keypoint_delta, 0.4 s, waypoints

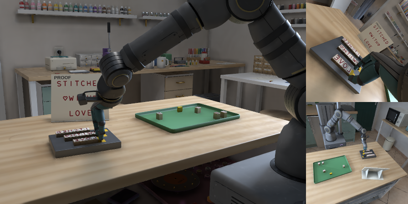R -141 265 766, -1 100 3, -43 -3 90, 12, tips 13 22 104, 13 56 106, 6 37 53. Base. Camera 307, 0 22 97, 100 -1 0

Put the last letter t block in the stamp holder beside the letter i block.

R547472535499500493506500507t499497500i500505499m500499508 B500500500
